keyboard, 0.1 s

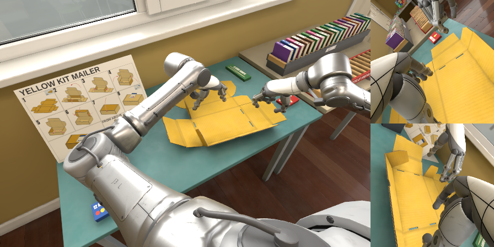R 268 525 522, -6 99 13, -91 -11 40, 33, tips 14 17 124, 17 86 128, 6 47 80, -11 43 72. L 61 524 567, -3 99 12, -90 3 -44, 104, tips 9 10 133, 25 -113 135, 7 -112 135, -11 -113 131. Base. Camera 649, -5 75 66, 100 7 0

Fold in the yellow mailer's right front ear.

R> d6 f3 s7 e2 j1 x4 index 0 1 0 L> d10 f19 w4 i1 e1
